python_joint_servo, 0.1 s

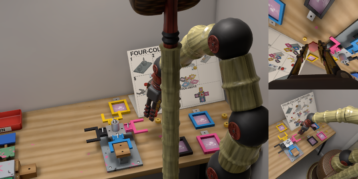R joints -20 -17 35 113 0 28 -25, 487 165 111, 33 12 -93, -68 72 -15, 39. Torso joints 121. Camera -799 341 1059, 84 -7 -54, -11 -99 -5
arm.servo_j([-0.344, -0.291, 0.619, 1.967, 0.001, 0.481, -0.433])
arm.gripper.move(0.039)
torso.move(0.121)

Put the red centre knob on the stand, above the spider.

arm.servo_j([-0.396, -0.302, 0.603, 1.960, 0.013, 0.496, -0.680])
arm.gripper.move(0.030)
